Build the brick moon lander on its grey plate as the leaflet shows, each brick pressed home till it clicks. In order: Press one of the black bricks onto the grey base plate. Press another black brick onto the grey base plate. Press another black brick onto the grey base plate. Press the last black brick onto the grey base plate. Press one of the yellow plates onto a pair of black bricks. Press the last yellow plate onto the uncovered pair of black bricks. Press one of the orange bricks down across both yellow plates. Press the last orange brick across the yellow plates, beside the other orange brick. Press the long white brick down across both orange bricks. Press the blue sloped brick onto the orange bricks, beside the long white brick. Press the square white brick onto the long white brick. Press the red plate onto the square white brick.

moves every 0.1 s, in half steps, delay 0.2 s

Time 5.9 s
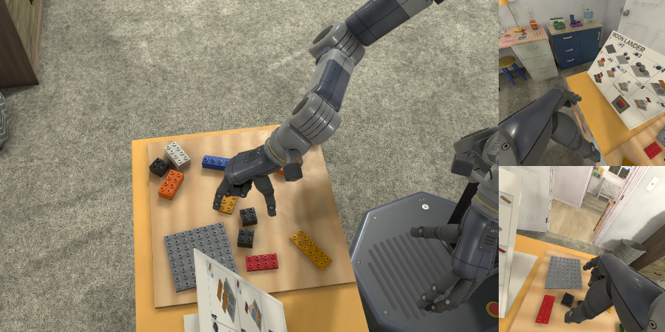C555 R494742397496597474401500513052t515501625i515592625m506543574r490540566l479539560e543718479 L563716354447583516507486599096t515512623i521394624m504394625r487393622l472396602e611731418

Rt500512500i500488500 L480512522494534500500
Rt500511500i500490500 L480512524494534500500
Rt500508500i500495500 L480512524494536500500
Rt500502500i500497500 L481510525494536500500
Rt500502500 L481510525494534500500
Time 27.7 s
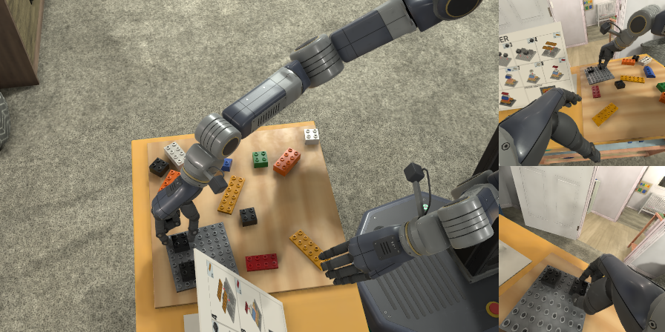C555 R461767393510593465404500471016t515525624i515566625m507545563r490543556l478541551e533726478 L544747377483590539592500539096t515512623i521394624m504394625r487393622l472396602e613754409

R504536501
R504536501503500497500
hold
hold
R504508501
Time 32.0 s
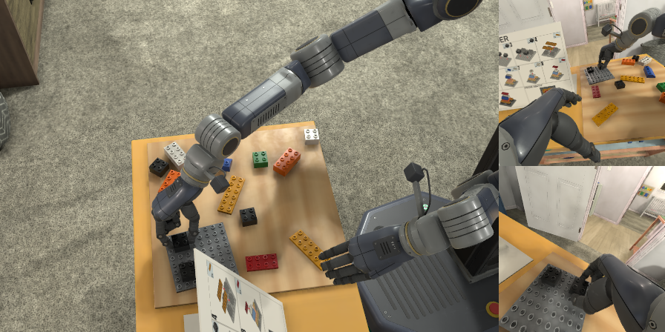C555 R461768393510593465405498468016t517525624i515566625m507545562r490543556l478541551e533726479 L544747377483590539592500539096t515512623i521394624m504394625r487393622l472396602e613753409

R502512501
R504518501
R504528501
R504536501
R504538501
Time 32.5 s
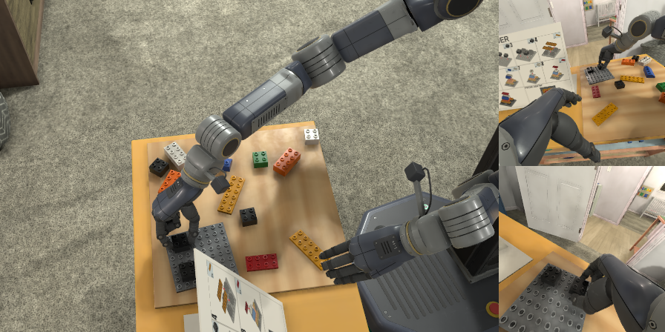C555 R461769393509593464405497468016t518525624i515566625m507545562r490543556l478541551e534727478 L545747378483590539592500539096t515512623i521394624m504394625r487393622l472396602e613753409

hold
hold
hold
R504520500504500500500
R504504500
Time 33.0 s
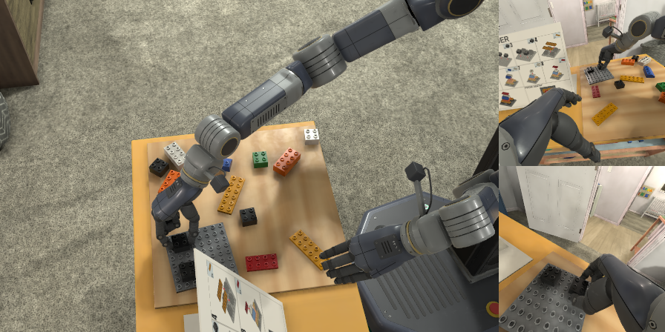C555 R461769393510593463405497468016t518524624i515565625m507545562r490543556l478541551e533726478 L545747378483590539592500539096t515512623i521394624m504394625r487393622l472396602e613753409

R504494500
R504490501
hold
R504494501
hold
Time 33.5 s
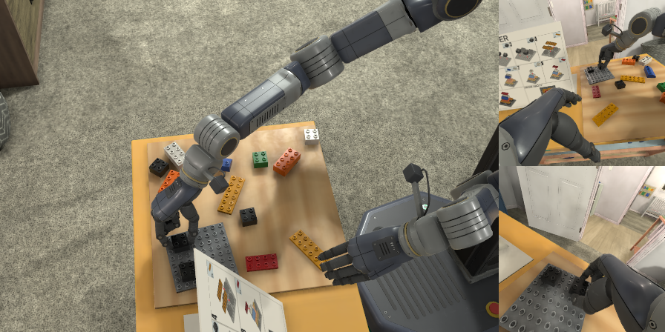C555 R461768393510593465405498468016t517525624i515566625m507545562r490543556l478541551e533726478 L544747377483590539592500539096t515512623i521394624m504394625r487393622l472396602e613754409

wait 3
R503500499
R503502499
R502504501
R502506501
R502510501
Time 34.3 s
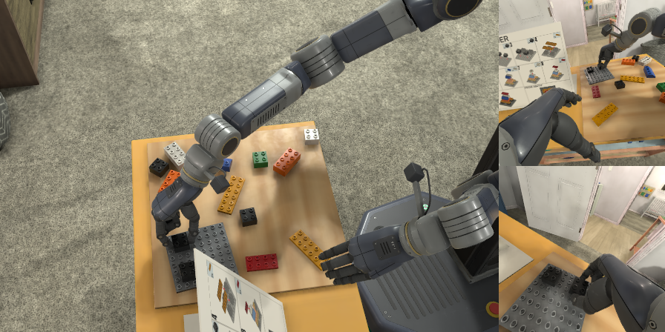C555 R461768393510593465405498468016t517525624i515566625m507545562r490543556l478541551e533727478 L544747377483590539592500539096t515512623i521394624m504394625r487393622l472396602e613753409

R504518501
R504528501
R504536501
R504538501
hold
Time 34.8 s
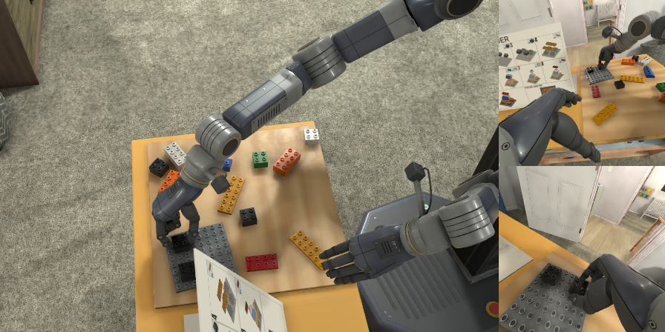C555 R461769393510593464405497468016t518525624i515566625m507545562r490543556l478541551e534727478 L545747378483590539592500539096t515512623i521394624m504394625r487393622l472396602e613753409

hold
hold
R504518500t499511497i502489497
R504500500t499504499i500496499
R504494500t500499500i500501500
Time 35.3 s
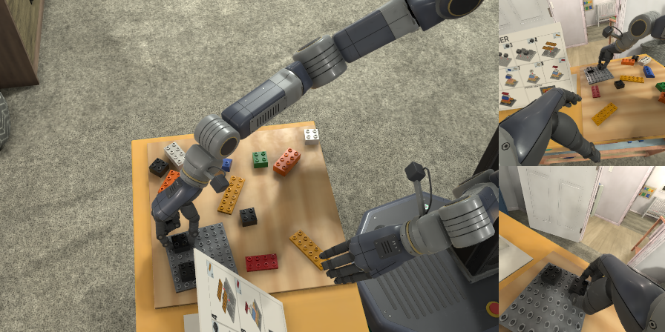C555 R461769393511593464406498467016t518525624i515566625m507545562r490543556l478541551e533727477 L545747378483590539592500539096t515512623i521394624m504394625r487393622l472396602e613753409

R504486500t501498500i500502500
R504470501t501497500i500503500e491488507
R502458501500500500500t498506499i501495499m499499512r500497510l501498508
R500468500503504493500t499521495i503482495m499499509r500497508l501498506
R500486500506508485500t501532489i505471489m500500503r500499503l500499502
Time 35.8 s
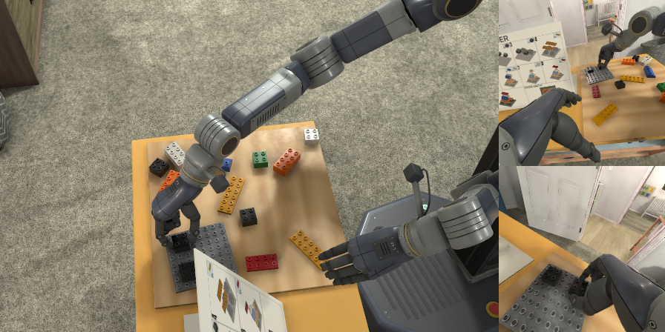C555 R461765393510593465405498468020t518522624i515569625m507544563r490543556l478541551e532725479 L544747377483590539592500539096t515512623i521394624m504394625r487393622l472396602e613754409

R500494500504506489500t499499502i499503502m500500503r500500503l500500503
Rt499497502i498504502m500500502r500500502l500500502
R502498501t498489504i496512504m500500504r500500503l500500503
R502498501500500500500t499498502i499503502
Rt499501502i499501502
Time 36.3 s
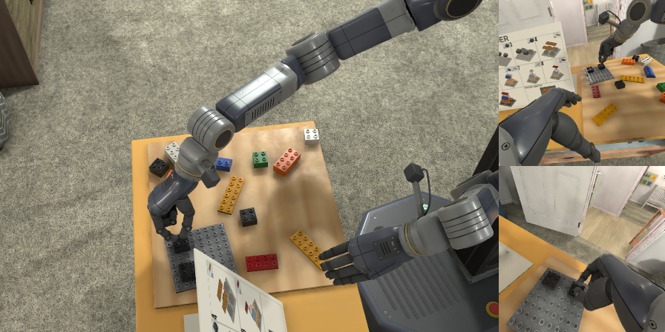C555 R461762393516593467404506472001t516535623i516559624m506543573r490540565l479539559e530721476 L544747377483590539592500539096t515512623i521394624m504394625r487393622l472396602e613754409

Rt500505500i500497500
Rt500506500i500495500
Rt500506500i501495500
Ri501495500
Rt500505500i501494500
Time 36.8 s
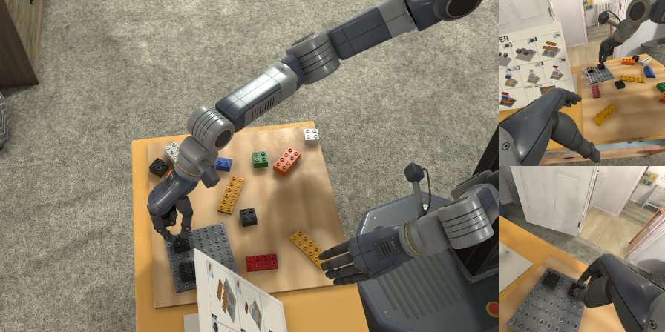C555 R461762393516593467404506472000t515538625i516557626m506543574r490541566l478539560e530721476 L544747377483590539592500539096t515512623i521394624m504394625r487393622l472396602e613754409

Rt500502500i500496500
R503500499t501511496i502490496m500500499r500500499l501500499
R503506499t502523490i504478490m500500497r500500497l501500497
R504512501t503527488i505475487
R504520501t502517493i503483493m500500497r500500497l501500497
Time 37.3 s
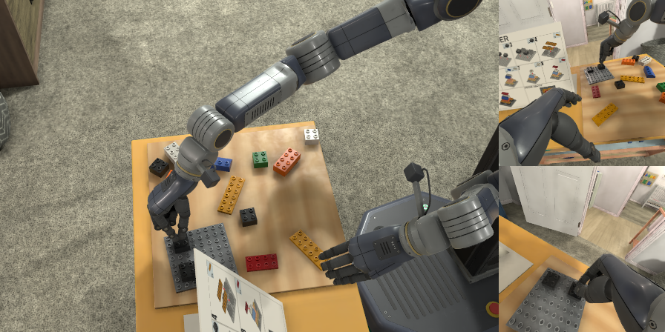C555 R461762393516593467404506472000t515542624i517552626m506543574r490541565l479539559e530721476 L544747377483590539592500539096t515512623i521394624m504394625r487393622l472396602e613754409

R501526503m500500497r500500497
R503536503t504529485i506472484m500500497l500500498
R505544504t505535480i508466479m500500497r500500497l500500498
R507544503502500501500m500500497l500500498
R509542504502500505500m500500497r500501497l500501498
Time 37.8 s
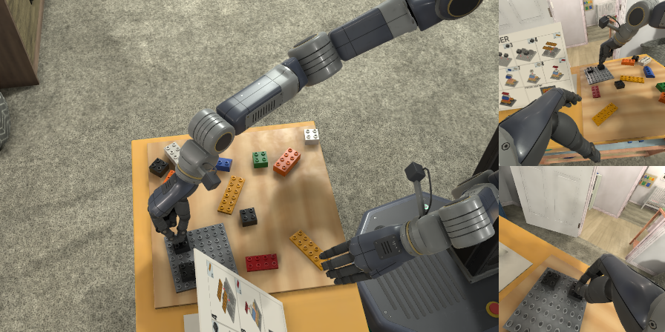C555 R460765393514593466404504472000t514543624i517550625m506544569r490540561l479539555e531723475 L545747378483590539592500539096t515512623i521394624m504394625r487393622l472396602e613753409

R511542504502500512500m500500497l500501498
R511542504500500515500m500500497l500501498
R509542504501500509500i507469481m500501498r499501499
Rr499501499l500501499
Rt507535481i507468480m500501499
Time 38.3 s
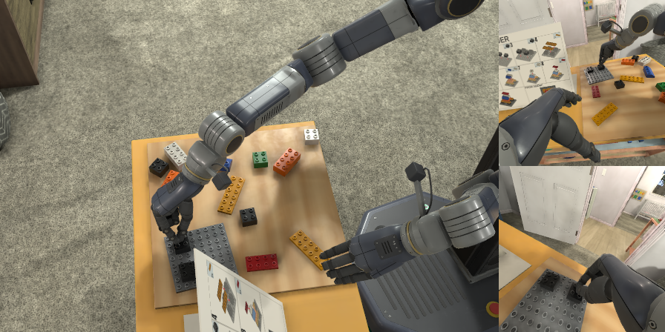C555 R461765393503592462404491472000t513544624i517550625m506544564r491541557l479541552e534728480 L545747378483590539592500539096t515512623i521394624m504394625r487393622l472396602e613754409

Rr500501499
R506536502t507534481
R506516502t505524488i504477487m500499502r500500501l500499501
R506494502t504504497i501496497m500499506r500499504l500499503
R504476500t502489500i498509500m500498508r500499506l501498507e492486503
R503464503500502500500t502497501i499503501m500500509r500498508l501498507e489484506
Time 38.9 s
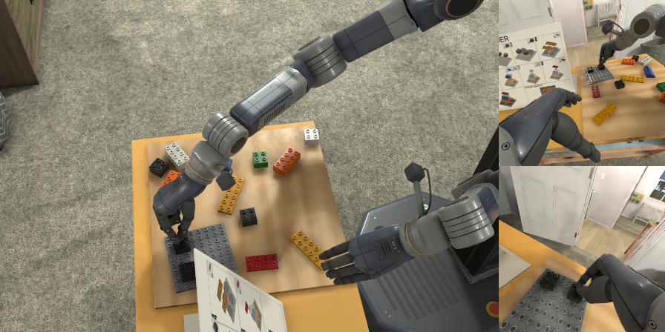C555 R461764393504593464404493472000t513543623i517552625m506544567r490542559l478540553e534728480 L544748377484590539592500539096t515512623i521394624m504394625r487393622l472396602e613754409

R498468521502510501500t502505499i500496499
R493482538503518499500t503521493i504480492m500501500r500500501l500501500
R487490553503526497500t500503501i500496500m500500501r500500501l500500501
R483494564503532497500t501509496i502489496m500500499r500500499l500500499
R482496568503534497500t503524488i505474487m500500497r500500498l500500498
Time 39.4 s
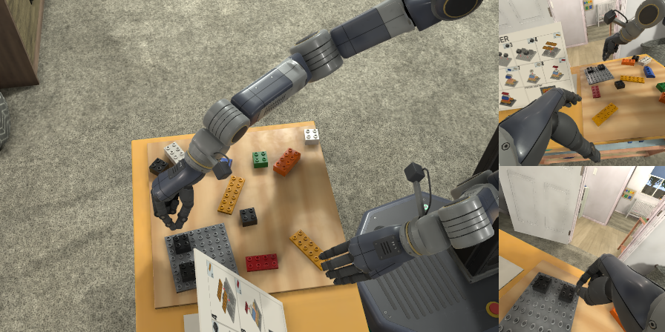C555 R458758402499594465401495488000t515542624i516553626m506544573r490540565l479539559e533727484 L544747377483590539592500539096t515512623i521394624m504394625r487393622l472396602e613754409

R482496568504534495500t505535480i508465478m500500497r500500497l501501497
R482494568504536495500t504527487i506473486m500500497r500500497l501501497
R482494568505536498500t504518492i504482492m500500497r500500497e497494514
R482494568505534498500t504509496i503491496m500500497r500500497l500500498
R482494568504534495500t502500499i501499500m500500497r500500497l500500498
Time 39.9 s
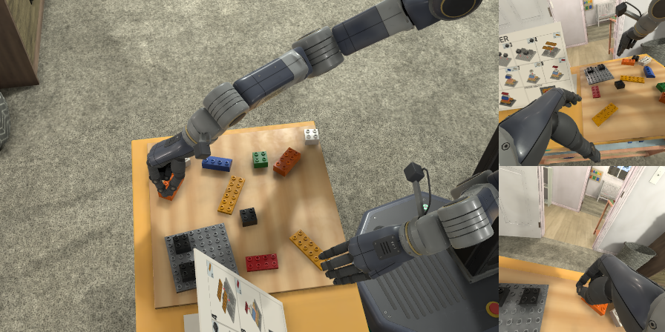C555 R452757421491595470402498521000t513543623i517551625m506544568r490540561l479540555e534728489 L544747377483590539592500539096t515512623i521394624m504394625r487393622l472396602e613754409

R482494568504536495500i501499500m500500497r500501497l500501498
R482496566505534498500t501501499r500501499
R483508560505530498500m500501500r500501500l500501500
R486520551503526497500m500500502r500501502l500500501
R493528527503516499500
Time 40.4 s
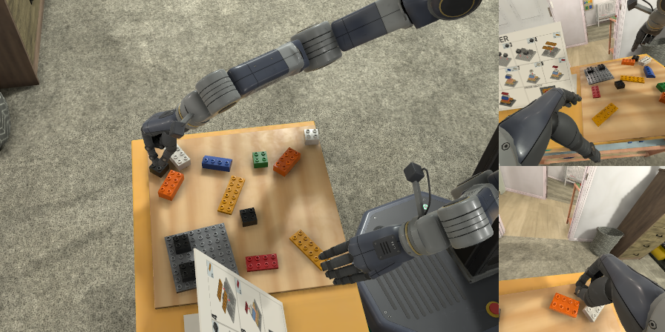C555 R447758440486596477414500550000t514541623i518552626m506544566r490541558l478541553e533727491 L544747377483590539592500539096t515512623i521394624m504394625r487393622l472396602e613753409

R501530509l501499501e502502501
R502518501m500500501
hold
Ri500498499l500500501
R503498499t501503499
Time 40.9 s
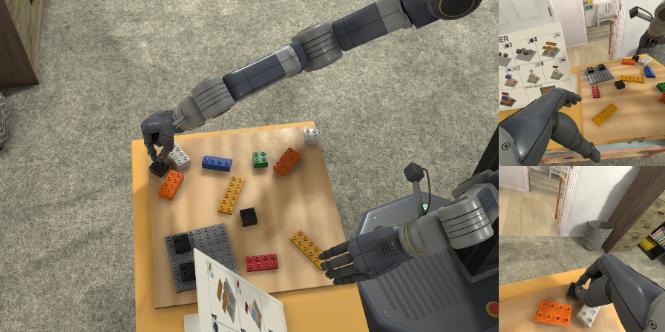C555 R446763442486597478416500554000t514541623i518552626m506544568r490542560l479540555e534728491 L544747377483590539592500539096t515512623i521394624m504394625r487393622l472396602e613753409

Ri500498499
hold
hold
R503498499
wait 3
R503500499
R503504499
R503510499
R503514499i500497499
R503514499
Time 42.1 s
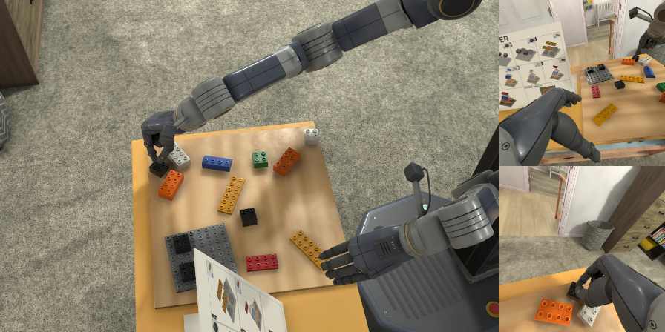C555 R446764442486597478416500554000t514541623i517552625m506544568r490542560l479540555e534728491 L544747377483590539592500539096t515512623i521394624m504394625r487393622l472396602e613753409

R503514503
R501512513t501506499i501495499r500499501
R497512525t501511496i502489495r499500500l500500499
R494512532t501515495i503485494m500500498r499500498l500501498 L500500500
R496512533t501513495i503486494m500500497
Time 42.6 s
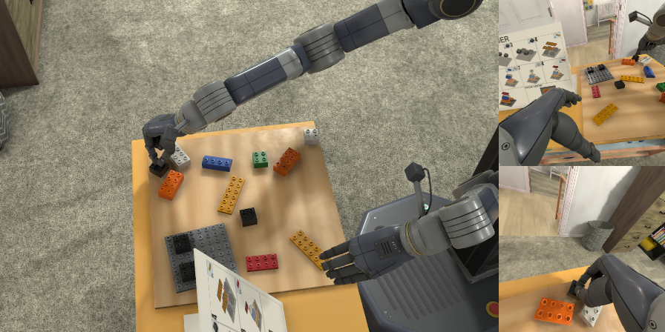C555 R446766443485596478416499554000t515542623i517552626m506544568r490541561l479540555e535729492 L545747377483590539592500539096t515512623i521394624m504394625r487393622l472396602e613753409

R500510522501500498500i500487494m500500497r500501497l500501498
R503504510t499509495i495490495m500500498
R503492503t500501498i494496497m500500501r500500501l501499500
R504482501t501491501i495505500m500500506l500499502
R501480496t502478503i497518503r500499505l500499504
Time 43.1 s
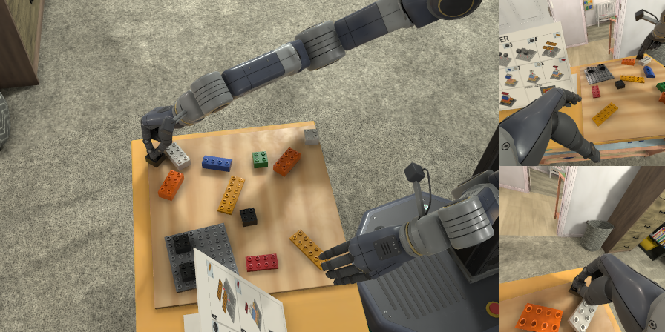C555 R445766448486597478416500554000t512547621i522549624m506544564r490542557l478542552e536730494 L544747377483590539592500539096t515512623i521394624m504394625r487393622l472396602e613753409

R503486493t502484503i497514503m500500506l500499503
Rt501483501i498517501m500500505
Rt501483500i498517499r500500502l501500502
Rt501486500r500500502
Rt500492501r500500502
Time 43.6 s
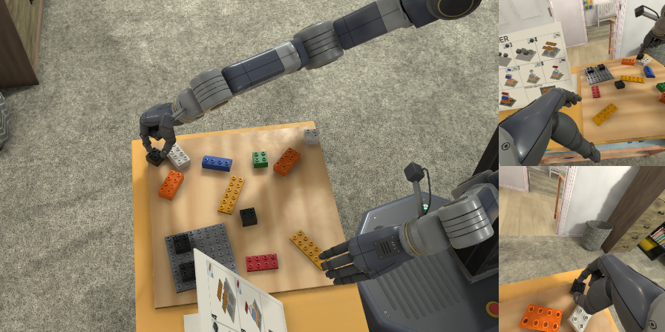C555 R445763447486597478416500554022t514522623i517572626m506544574r490541563l478540557e535729494 L544747377483590539592500539096t515512623i521394624m504394625r487393622l472396602e613753409

Rt500498501i499502500r500500502l500500502
Ri499500500
Rr500499501
Ri500499500r500499501l501499501
Rt500501500
Rt501501500
R500496500
R498492506
R494488510t500501500
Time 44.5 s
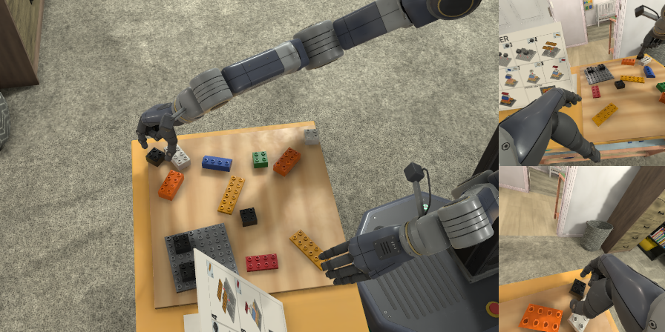C555 R445763447486597478416500554032t515515624i515579626m506544574r490540566l479539560e535729493 L544747377483590539592500539096t515512623i521394624m504394625r487393622l472396602e613753409

R494496510500502500500
R498506506
R501506503
hold
hold
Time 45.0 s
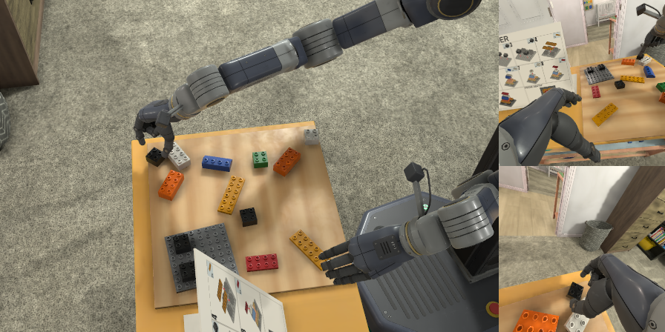C555 R443763449486597479416500555031t515515624i515579626m506544574r490540566l479539560e535728494 L544747377483590539592500539096t515512623i521394624m504394625r487393622l472396602e613753409

R503498499
R503500499
R503508499
R503516499
R503522499
R502522501t500504500i500495499
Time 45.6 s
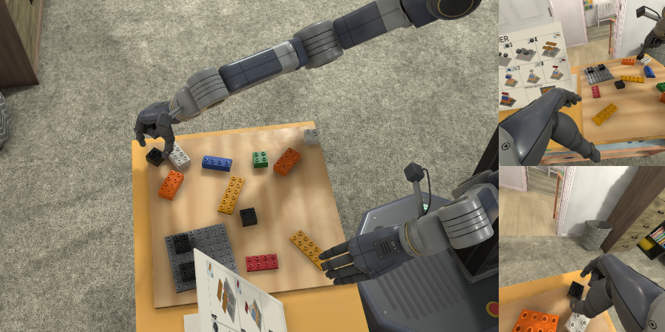C555 R443766449486597478416500555031t515515624i515579626m506544574r490540566l479539560e535729494 L544747377483590539592500539096t515512623i521394624m504394625r487393622l472396602e613753409

R502516501t500503500i500496499l500500499
R502508501t500508499i500492499m500500498r500500498l500500498
Rt500501500i500499500m500499500r500500499l500501500
R502500501t500505500i500494500m500500499l500500499
Rt500501501i500499501m500500501r500500501l500500501
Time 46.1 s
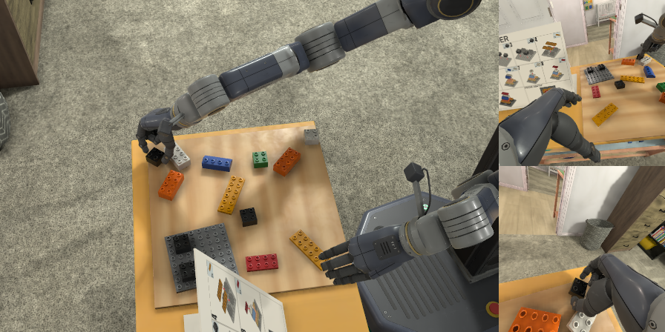C555 R443769449486597479416500555022t515521624i515573625m506543574r490540565l479539559e536730493 L544747377483590539592500539096t515512623i521394624m504394625r487393622l472396602e613753409

Rt500503500i500497500
Rt500504500i500496500
Rt500504500i500495500
Rt500501500i500498500
Rt500504499i500495499m500500499
Rt501510497i501490497m500500497r500500497l501500497
Rt501515496i502486496
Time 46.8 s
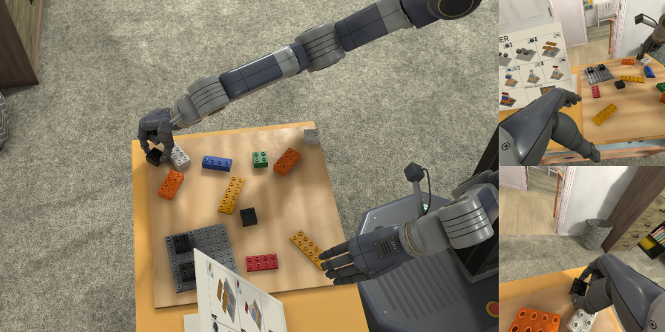C555 R443769449486597479416500555016t515525624i515568625m507543574r490540566l478539560e536730493 L544747377483590539592500539096t515512623i521394624m504394625r487393622l472396602e613753409

R503496499m500500497r500500497
R503484499i502486496m500500497r500500497l501501497e493490506
R503468499t501514497m500500497
R503454499m500500497r500500497l500500498
R507450492500496500500m500500497r500501497l500500498
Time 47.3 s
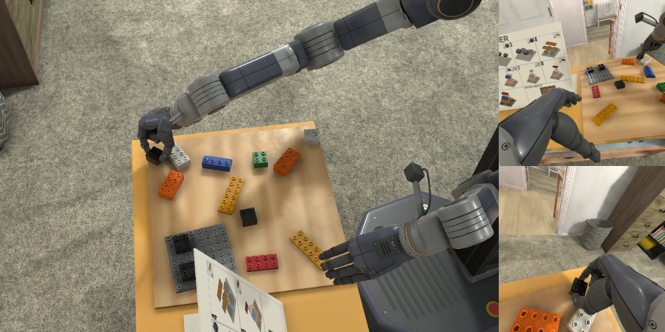C555 R443766449486597479416500555015t515526624i516567625m507544569r490540561l479540555e535729494 L544747377484590539592500539096t515512623i521394624m504394625r487393622l472396602e613753409

R520458471500486500500
R533472449500476500500m500500497r500501498l500501498
R543488435500470500500
R545496430500466500500m500501498r500501498e506508496
R546498428500466500500e502504494
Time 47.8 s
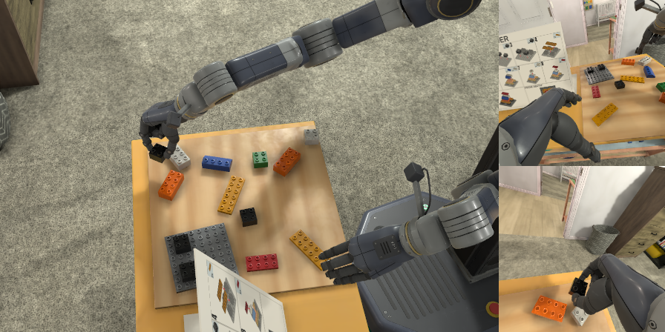C555 R451757437490597476407500538015t515526624i516567625m507544564r490541557l479541552e535729494 L544747377483590539592500539096t515512623i521394624m504394625r487393622l472396602e613753409

R546500428500466500500m500501499r499501499l500501499
R548500429498466499500
R548498429498466499500
R546498428500466500500
R546500428500466500500e496496483
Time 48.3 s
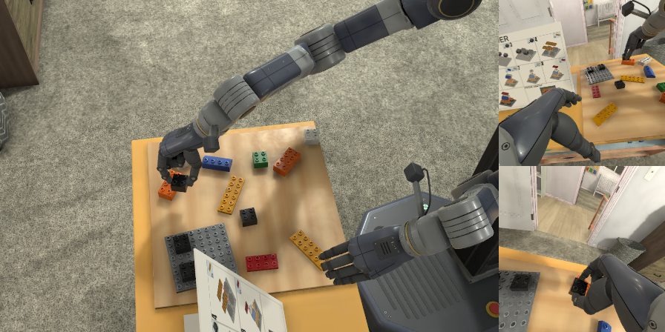C555 R462757419498597474400500509016t515526624i516567625m507545563r490542556l478542551e536731491 L544747377483590539592500539096t515512623i521394624m504394625r487393622l472396602e613753409

R546500428500466500500e494494483
R545500430500468500500e496494479
R539512440498472499500e500500478
R529526454498478499500e504504484
R519534475500488500500
